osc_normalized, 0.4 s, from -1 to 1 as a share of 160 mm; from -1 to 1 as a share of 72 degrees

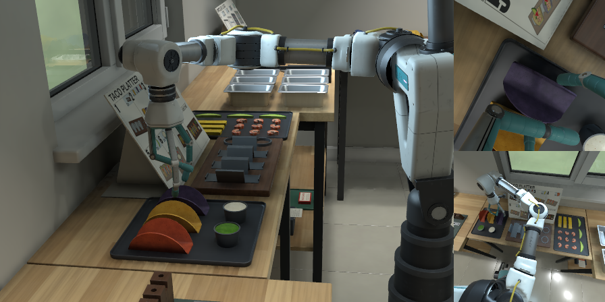R 603 28 72, 0 0 -100, -99 13 0, 86, tips 0 53 154, 41 24 199, -41 24 199. Camera 384 1229 614, 6 -93 -36, -100 -5 -4

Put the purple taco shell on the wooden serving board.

[-0.001, -0.001, -0.071, 0.000, 0.000, 0.000, 0.03, 0.000, 0.000, 0.000, 0.000, 0.000, 0.000, 0.000, 0.000, 0.000]
